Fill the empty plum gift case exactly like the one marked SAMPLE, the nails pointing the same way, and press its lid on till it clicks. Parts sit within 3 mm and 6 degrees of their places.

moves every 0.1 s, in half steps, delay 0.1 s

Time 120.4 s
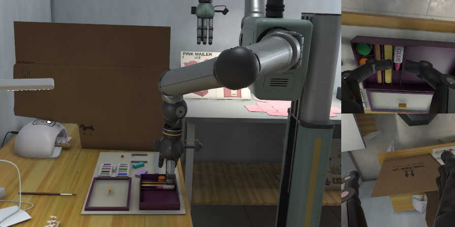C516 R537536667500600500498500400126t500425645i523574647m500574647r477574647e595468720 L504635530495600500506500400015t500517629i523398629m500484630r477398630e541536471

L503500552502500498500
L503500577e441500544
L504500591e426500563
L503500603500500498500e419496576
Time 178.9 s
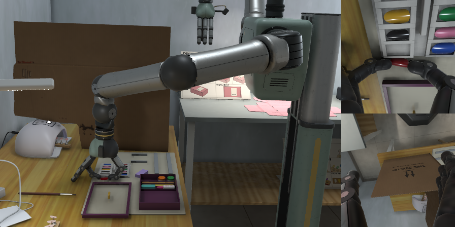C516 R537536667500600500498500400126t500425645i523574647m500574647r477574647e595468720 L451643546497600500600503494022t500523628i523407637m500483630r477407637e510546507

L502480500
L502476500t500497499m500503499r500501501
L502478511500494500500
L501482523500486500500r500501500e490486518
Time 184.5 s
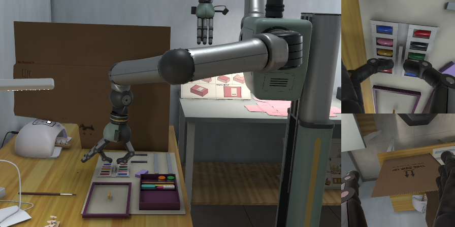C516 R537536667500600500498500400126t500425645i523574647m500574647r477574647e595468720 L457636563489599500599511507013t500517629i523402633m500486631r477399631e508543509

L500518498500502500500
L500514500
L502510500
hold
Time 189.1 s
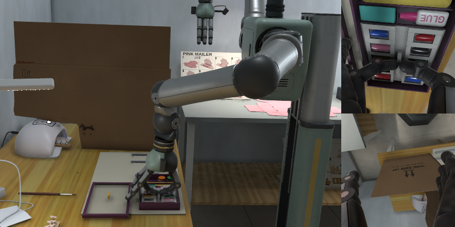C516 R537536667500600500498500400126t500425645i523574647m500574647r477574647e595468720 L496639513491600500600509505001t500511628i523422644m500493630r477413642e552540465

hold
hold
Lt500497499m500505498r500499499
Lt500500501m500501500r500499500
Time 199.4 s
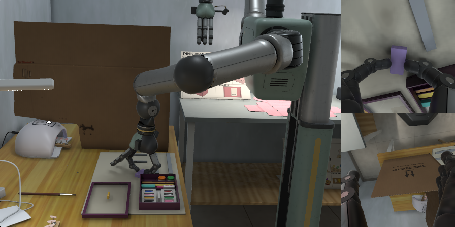C516 R537536667500600500498500400126t500425645i523574647m500574647r477574647e595468720 L481641557491600504589510455018t500518630i523398629m500483631r477398629e518544492

Lt500498499i500506505m500503499r500504504
Li500506505r500506505
Li500506504r500504503
Li500505504r500502501
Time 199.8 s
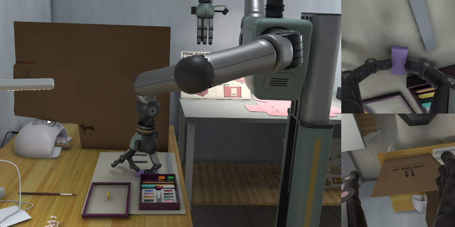C516 R537536667500600500498500400126t500425645i523574647m500574647r477574647e595468720 L481641557491600504589510455017t500518629i523404635m500484630r477404635e518545493

L500498500
L500492500
L502484500
L502478498
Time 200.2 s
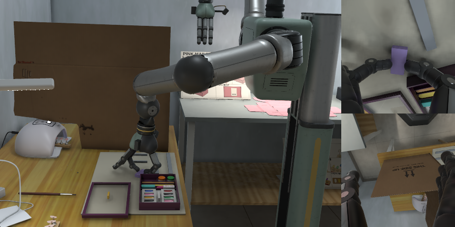C516 R537536667500600500498500400126t500425645i523574647m500574647r477574647e595468720 L481640557491600504589510455017t500518629i523408638m500484631r477409638e518544492

L502476498500502500500
L504472493502512502500i500499499e507480487
L509470486503528505500e518478473
L514478476505546505500e529484463
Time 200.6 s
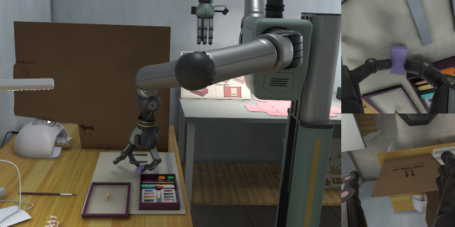C516 R537536667500600500498500400126t500425645i523574647m500574647r477574647e595468720 L481635556490599506585511449017t500518629i523408638m500484631r477409638e521540489

L517490471507560506500i500501501m500503498e542494452
L518496465508570508500e548494449
L519498461510576509500e552494450
L519500463511574507500i500499499e549498458
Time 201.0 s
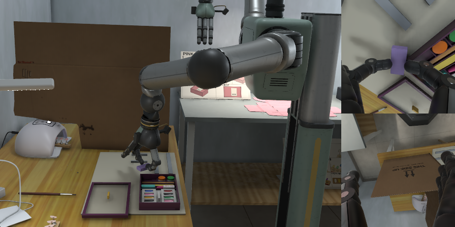C516 R537536667500600500498500400126t500425645i523574647m500574647r477574647e595468720 L485633550490598515553518417017t500518629i523408638m500484630r477409638e531538478

L518502467511568505500e538496470
L512502476510554502500
L508500483506538501500i500501500
L506500491502518500500
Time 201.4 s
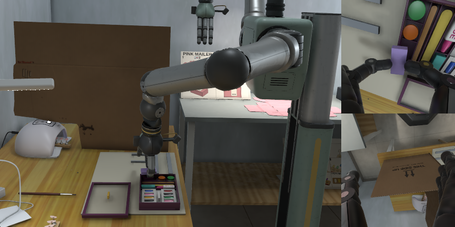C516 R537536667500600500498500400126t500425645i523574647m500574647r477574647e595467720 L488633543496597526510526404017t500518629i523407637m500484630r477409638e537538473

hold
hold
L502506498500500498500
L502514498
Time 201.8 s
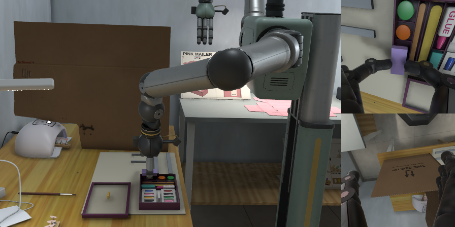C516 R537536667500600500498500400126t500425645i523574647m500574647r477574647e595467720 L488634543498596526506526404017t500518629i523409638m500484630r477409638e538538473

L502516500
L502516500
L502512500
L502506500
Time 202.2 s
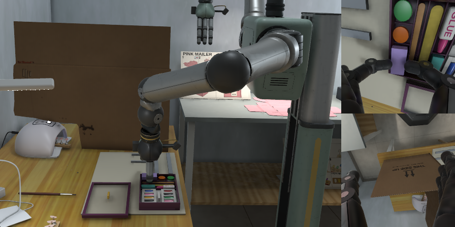C516 R537536667500600500498500400126t500425645i523574647m500574647r477574647e595467720 L488638542498596526506526404017t500518629i523409638m500484630r477409638e537539474

L502502500
hold
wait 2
Lt500499500m500502500r500497498
Lt500501500m500501500r500499500
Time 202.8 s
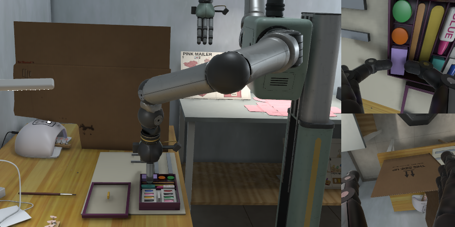C516 R537536667500600500498500400126t500425645i523574647m500574647r477574647e595467720 L488638543498596526506526404017t500518629i523409638m500484630r477409638e537540474

Lm500499500
hold
Lt500502500m500498500r500501501
Li500499499m500498500r500500501
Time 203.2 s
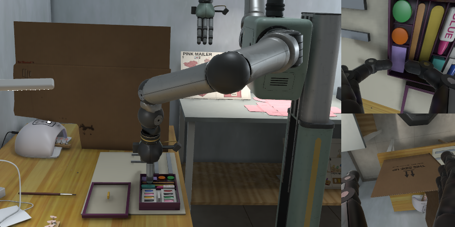C516 R537536667500600500498500400126t500425645i523574647m500574647r477574647e595467720 L488638542498596526506526404018t500519629i523409638m500483630r477408638e537540474

Lr500499500
Lr500499499
L502494500t500501500
L502486500
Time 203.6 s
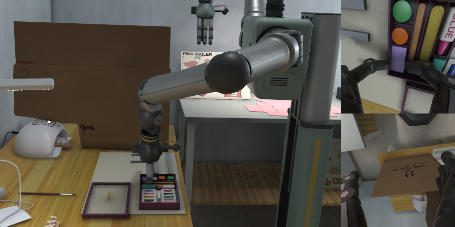C516 R537536667500600500498500400126t500425645i523574647m500574647r477574647e595467720 L488638543498596526506526404021t500520629i523408637m500482630r477408638e537540474

L502480500i500497498r500497498
L502474500i500494496r500493495
L502478500i500492494r500492494
L502488500i500493495r500494495
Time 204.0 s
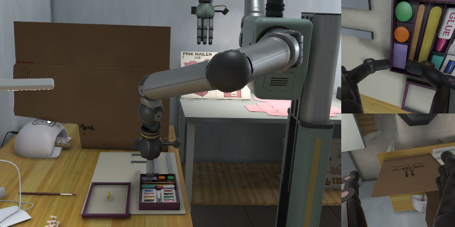C516 R537536667500600500498500400126t500425645i523574647m500574647r477574647e595467720 L488633543498596526506527404021t500521629i523404634m500482630r477403634e538538473

Lr500496496
L500498500i500497498
Lr500498498
Li500499499r500497498
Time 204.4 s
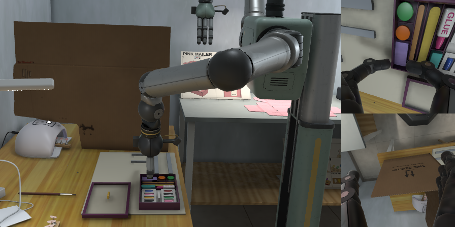C516 R537536667500600500498500400126t500425645i523574647m500574647r477574647e595467720 L488633542498596526506526404021t500521629i523398630m500482630r477401633e538538473

L500498500500498500500t500498500m500501500r500496496
L494498492498488502500t500499500r500497497
L486500482496474501500t500498499i500501501m500503499r500501501
L476500470496456499500t500499500i500498498m500501500r500499499
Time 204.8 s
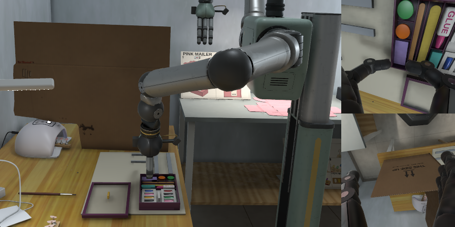C516 R537536667500600500498500400126t500425645i523574647m500574647r477574647e595467720 L487633541496597525512525404020t500520629i523400631m500482630r477398630e538538473

L466502461494440499500
L459502454493432496500t500498499i500499499m500502499r500501501
L456500451493428496500t500499500i500498498m500501500r500498498e490496506
L454500451493426496500
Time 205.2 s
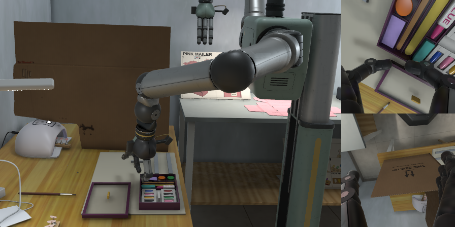C516 R537536667500600500498500400126t500425645i523574647m500574647r477574647e595468720 L479633532489598518554521418017t500519628i523400632m500484630r477400632e538538473

L454500451493426496500t500499500i500499499m500502500r500499499
L454500451495424495500t500500501i500497497m500499501r500497498
L454500451495424493500t500498499i500498498m500502499r500498499
L457502453497430493500t500499500i500496497m500500501r500497497
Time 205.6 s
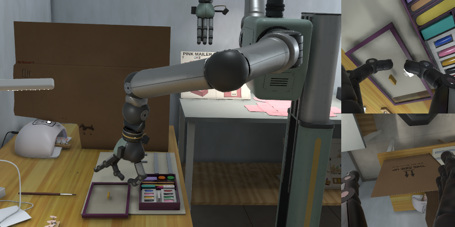C516 R537536667500600500498500400126t500425645i523574647m500574647r477574647e595468720 L469634521486599506590515459016t500518629i523401632m500485630r477400631e534539476

L458500458497436493500i500497497m500502499r500499499e472502524
L469500466497450495500t500499499i500499499m500502499r500502502e477498521
L480498479498466498500t500499500i500498498m500500501r500497497e484498515
L492498488498482498500m500499501r500497497
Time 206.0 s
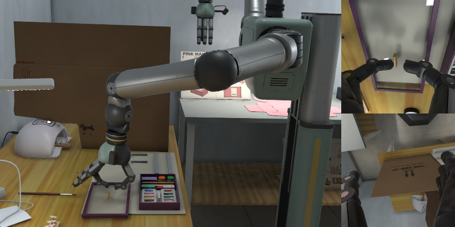C516 R537536667500600500498500400126t500425645i523574647m500574647r477574647e595467721 L461635512490599500599510501013t500517628i523399631m500486629r477400632e529539480

Lt500500501
Lr500497497
hold
L500500500
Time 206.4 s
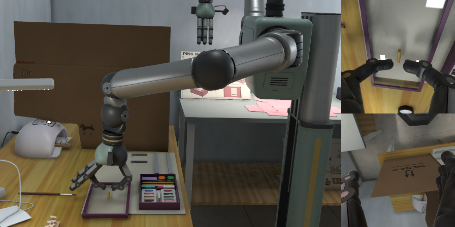C516 R537536667500600500498500400126t500425645i523574647m500574647r477574647e595467721 L460634511491600499599509506014t500517629i523398629m500485631r477400631e529539480

L500508500502500502500
L500516500
L500520500
L502520502
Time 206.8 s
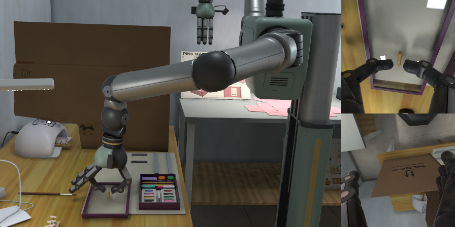C516 R537536667500600500498500400126t500425645i523574647m500574647r477574647e595467721 L459638511490599500599510506014t500517629i523398629m500485631r477400631e529541481

L502514500
L502508500
hold
L502500500
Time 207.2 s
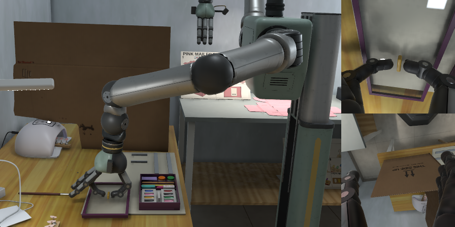C516 R537536667500600500498500400126t500425645i523574647m500574647r477574647e595467721 L460640511490599500599510506014t500517629i523398629m500485631r477400631e529542481

Lt500498500m500502500r500497498
Lt500495500m500505500
hold
Lt500496500m500505500
Lt500496500m500505500
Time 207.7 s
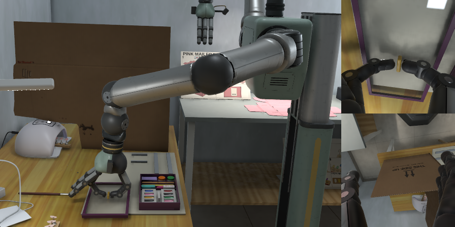C516 R537536667500600500498500400126t500425645i523574647m500574647r477574647e595467721 L459640511490599500599510506006t500513629i523398629m500489631r477398629e529542481

Lt500502500m500505500
Lt500501499m500501499
Lt500497498i500502502m500506496r500502502
Lt500493496i500506505m500510493r500506505
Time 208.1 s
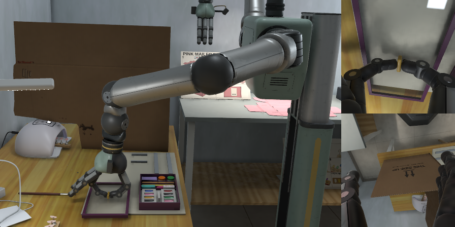C516 R537536667500600500498500400126t500425645i523574647m500574647r477574647e595467721 L459640511490599500599510506003t500513629i523398629m500492630r477398629e529542481

Lt500490494m500513491
Li500506505m500512492r500506505
Lt500491495i500506505m500513492r500506505
Li500507505r500507505
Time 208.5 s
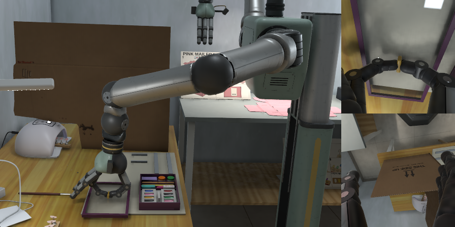C516 R537536667500600500498500400126t500425645i523574647m500574647r477574647e595467721 L460640511490599500599510506001t500512628i523404635m500493629r477404635e529542481

Li500507505r500507505
Li500505504r500507504
Li500506504r500507504
L502490500i500503502
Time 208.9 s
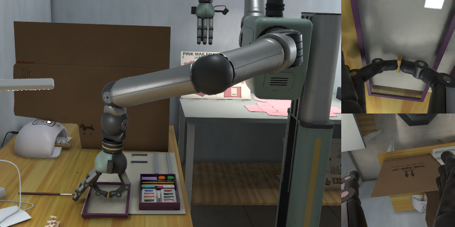C516 R537536667500600500498500400126t500425645i523574647m500574647r477574647e595467721 L460640511490599500599510506001t500511628i523411640m500493630r477413641e529542481

L506480501i500501500r500506503
L519466506
L537460510i500496497r500505502
L558470517r500504502
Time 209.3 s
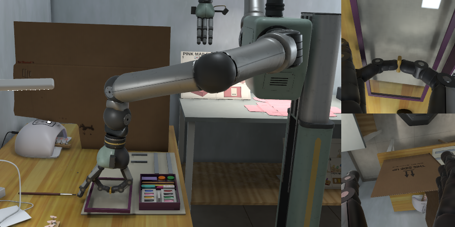C516 R537536667500600500498500400126t500425645i523574647m500574647r477574647e595467721 L463634512489599500599511506001t500511628i523416643m500493630r477419644e532540478

L575488523
L588498528
L596500530e537496473
L590498527
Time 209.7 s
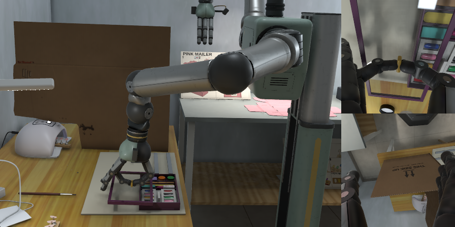C516 R537536667500600500498500400126t500425645i523574647m500574647r477574647e595468720 L481633518489599500599511506001t500511628i523416643m500493630r477422645e540539472

L584498525
L567498521
L544500514
L523500507
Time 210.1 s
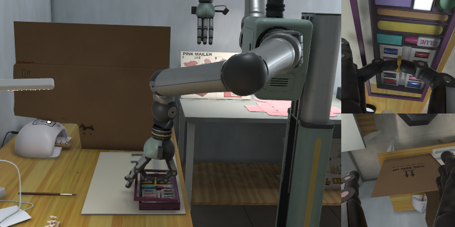C516 R537536667500600500498500400126t500425645i523574647m500574647r477574647e595468720 L495633522489599500599511506001t500511628i523416643m500493630r477422645e546539468

L508498502500500498500
hold
hold
L500504502501500496500
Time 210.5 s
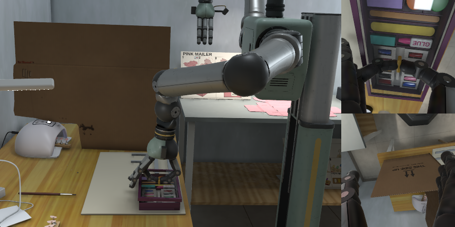C516 R537536667500600500498500400126t500425645i523574647m500574647r477574647e595468720 L496633523490600500599510506001t500511628i523416643m500493630r477422645e546539468

L500510502499498494500
L502512502
L502510500
hold
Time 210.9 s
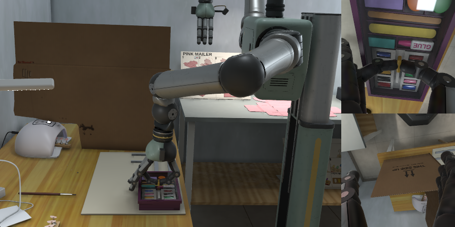C516 R537536667500600500498500400126t500425645i523574647m500574647r477574647e595468720 L496636523493600500600507507001t500511628i523416643m500493630r477422645e544540469

L502500500
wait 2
L502500502
L502502500t500492495m500512493r500501500
L502506500t500493496
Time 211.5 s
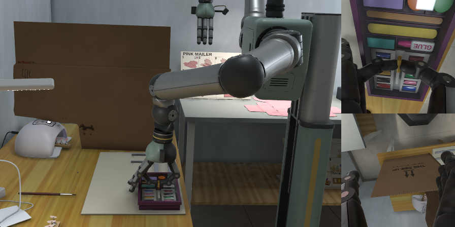C516 R537536667500600500498500400126t500425645i523574647m500574647r477574647e595468720 L496636523493600500600507507001t500511628i523416643m500493630r477422645e544541469

L502510500m500511494
L502512500
L502514500
L502516500
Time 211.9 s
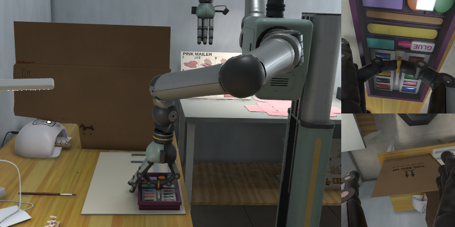C516 R537536667500600500498500400126t500425645i523574647m500574647r477574647e595468720 L496637523493600500600507507001t500511627i523416643m500492629r477423645e544541469

hold
L502508500
L502502500
L502496500
L502490500
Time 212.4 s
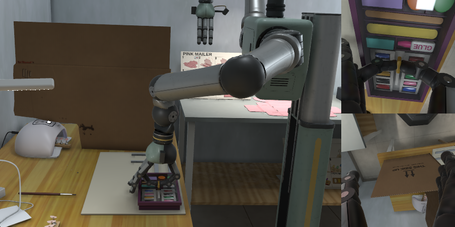C516 R537536667500600500498500400126t500425645i523574647m500574647r477574647e595468720 L496637523493600500600507507001t500511627i523416643m500493629r477423645e544541469

L502490500
L502490502
hold
hold
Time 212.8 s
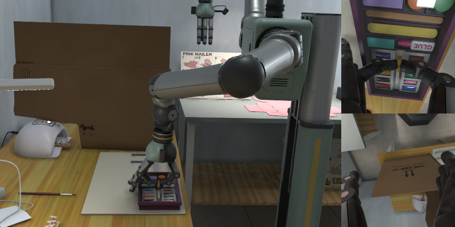C516 R537536667500600500498500400126t500425645i523574647m500574647r477574647e595468720 L496635523493600500600507507001t500511628i523416643m500493630r477423645e544541469

hold
L502498500
L502500500
L502502500
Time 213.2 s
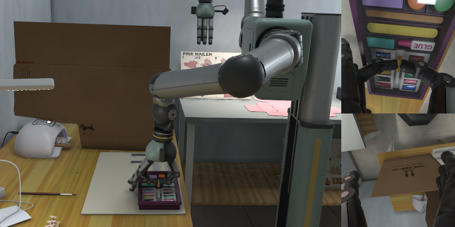C516 R537536667500600500498500400126t500425645i523574647m500574647r477574647e595468720 L496636523493600500600507507001t500511628i523416643m500493630r477423645e544541469

L502502500t500495497i500496497m500508495
Lt500498499i500498499m500503499
Lt500501500i500499500m500500501
Lm500499500
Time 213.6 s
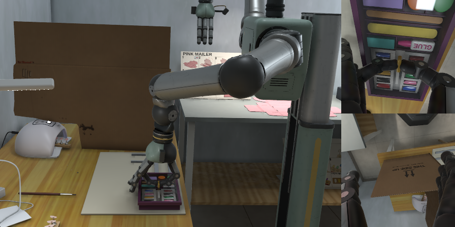C516 R537536667500600500498500400126t500425645i523574647m500574647r477574647e595468720 L496636523493600500600507507001t500512629i523417644m500493630r477423645e544541469

Lt500501500
Lt500501499m500499499
Lt500503500i500497498m500496500r500495498
Lt500505500m500494500
Lt500504500m500495500r500496498
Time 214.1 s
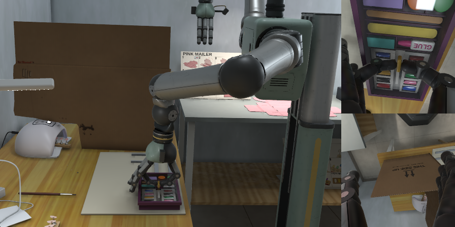C516 R537536667500600500498500400126t500425645i523574647m500574647r477574647e595468720 L496636523493600500600507507007t500514629i523415643m500490630r477421644e544541469

Lt500501500i500491494m500498500r500489493
Lt500499500i500489492r500486492
Li500487490r500484489
Li500492494r500488491
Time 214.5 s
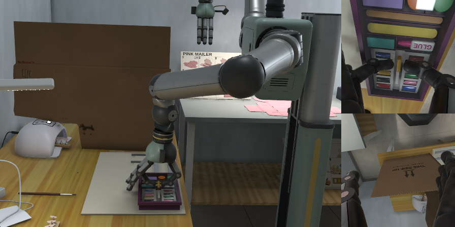C516 R537536667500600500498500400126t500425645i523574647m500574647r477574647e595468720 L496636523493600500600507507012t500516629i523406637m500486630r477407637e544541469

Li500494495
Li500496497r500496497
L502496500
L502486500
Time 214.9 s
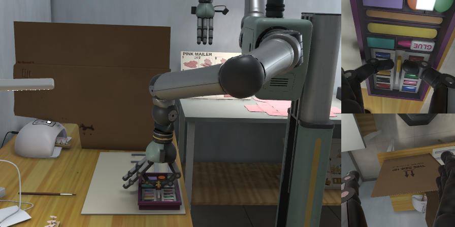C516 R537536667500600500498500400126t500425645i523574647m500574647r477574647e595468720 L496636523493600500600507507012t500516629i523398630m500486630r477402633e544541469

L502474500t500502500m500498500r500496496
L504456501t500505500m500494500r500496496
L507440504t500509500i500498498m500491500e503464495
L521426507t500511500m500489500r500498498e506448493
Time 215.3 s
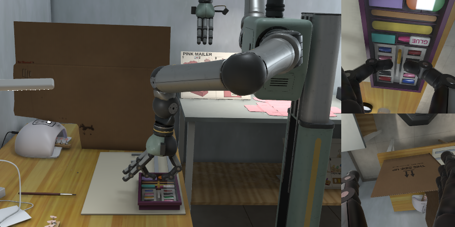C516 R537536667500600500498500400126t500425645i523574647m500574647r477574647e595468720 L497627523493600500600507507020t500519629i523399631m500482630r477401632e545536468

L535416510t500512500m500488500e513440495
L550418515t500510501e515440495
L561426520e520444494
L563440520r500495496e519450496
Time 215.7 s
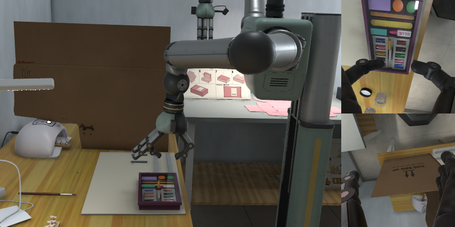C516 R537536667500600500498500400126t500425645i523574647m500574647r477574647e595468720 L506610526492600500599508506042t500531629i523399631m500471630r477402634e550524467

L556460517m500499500e515462499
L535480510r500497497e509476498
Lr500497497
Lt500500499r500497497
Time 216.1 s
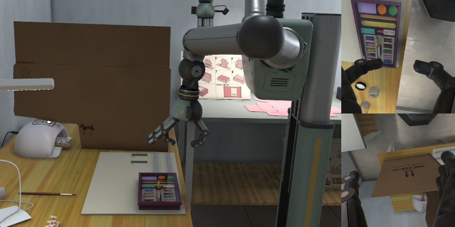C516 R537536667500600500498500400126t500425645i523574647m500574647r477574647e595468720 L514605529492600500599508507045t500533629i523399631m500470630r477401632e552519466

L500498502r500497498
hold
Lr500497497
hold
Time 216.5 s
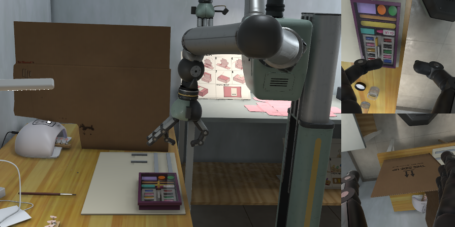C516 R537536667500600500498500400126t500425645i523574647m500574647r477574647e595468720 L514605529493600500600507507045t500532629i523399631m500470630r477399631e552518466

hold
hold
hold
hold
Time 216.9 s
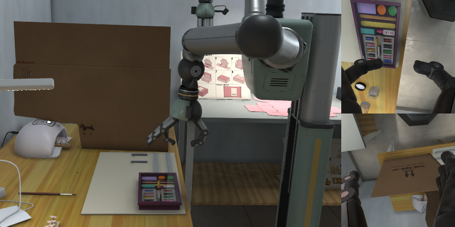C516 R537536667500600500498500400126t500425645i523574647m500574647r477574647e595468720 L514605529493600500600507507045t500532629i523399631m500470630r477397629e552518466

hold
hold
hold
hold
